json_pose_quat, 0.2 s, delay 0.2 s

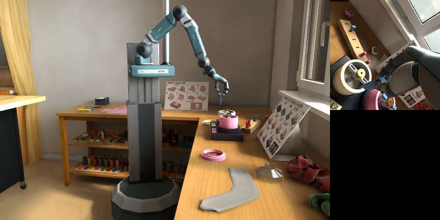R 298 480 1005, 15 -2 -99, 28 96 3, 7, tips 16 35 124, 22 57 126, 4 58 125. Base. Camera 1900 -153 1224, -97 16 -19, 16 99 -1
{"arm": {"position": [0.298, 0.480, 1.005], "rotation": [0.075, 0.144, 0.987, 0.002], "gripper": 0.007, "thumb": [0.016, 0.035, 0.124], "index": [0.022, 0.057, 0.126], "middle": [0.004, 0.058, 0.125]}, "base": [0.000, 0.000, 0.000]}

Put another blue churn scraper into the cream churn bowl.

{"arm": {"position": [0.304, 0.489, 1.003], "rotation": [0.075, 0.145, 0.987, 0.008], "gripper": 0.000, "thumb": [0.017, 0.051, 0.118], "index": [0.021, 0.046, 0.121], "middle": [0.004, 0.052, 0.123]}}
